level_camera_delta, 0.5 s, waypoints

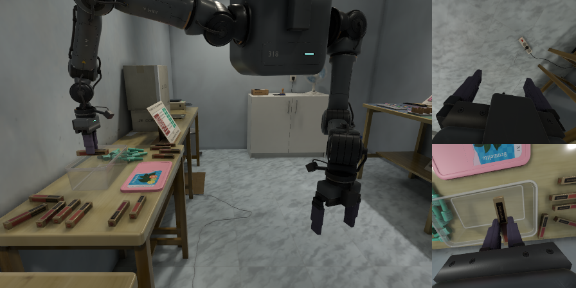R -463 276 857, 0 100 0, 5 0 -100, 18. L 303 394 554, 0 100 0, -96 0 -28, 94. Base. Camera 408, 0 29 96, 100 1 0

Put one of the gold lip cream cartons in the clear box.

R501550500500500500494 B500500500
